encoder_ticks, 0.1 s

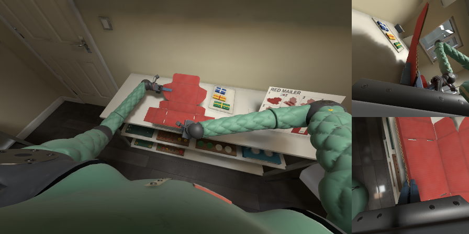R joints 71 31 -115 125 18 -58 23, 538 61 49, 42 42 -80, 89 0 46, 3. L joints 28 30 -24 74 124 -80 -47, 817 210 127, -4 -100 -4, -76 0 66, 3. Torso joints 772. Base. Head 12 54. Camera 133 18 760, 57 12 -82, 21 -98 0
2853,2401,737,3467,2249,1391,2310,3,2368,2388,1772,2893,3454,1134,1512,3,772,0,0,2048,2189,2664

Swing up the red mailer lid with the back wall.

2913,2395,731,3425,2482,1495,2256,2,2368,2387,1771,2892,3458,1132,1521,0,771,0,0,2048,2190,2663
